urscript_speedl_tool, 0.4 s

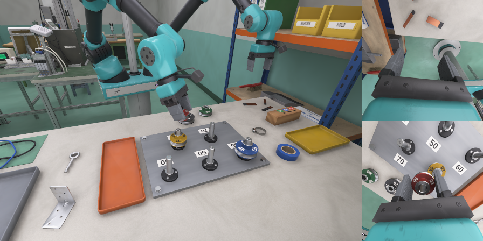R 5 260 478, 39 91 -16, -39 1 -92, 49. L 369 210 827, 1 100 -1, -97 0 -24, 78. Camera 380, 0 52 85, 100 0 0

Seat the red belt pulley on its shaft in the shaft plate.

speedl(in_tool([0.170, 0.113, 0.075, -0.41, 0.00, 0.84]), a=5) # right
rq_move(147) # right
speedl(in_tool([0.000, 0.000, 0.000, 0.00, 0.00, 0.00]), a=5) # left
rq_move(43) # left
